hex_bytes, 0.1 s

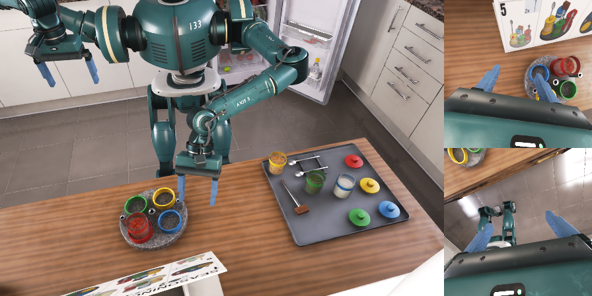R -424 456 686, 0 100 0, -99 0 -10, 110. L -77 646 416, -9 85 -52, -99 -1 16, 72. Base. Camera 785, -1 73 68, 100 2 0

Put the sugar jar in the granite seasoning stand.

80080080080080080000079D6DA7D28407FE79D577800800800
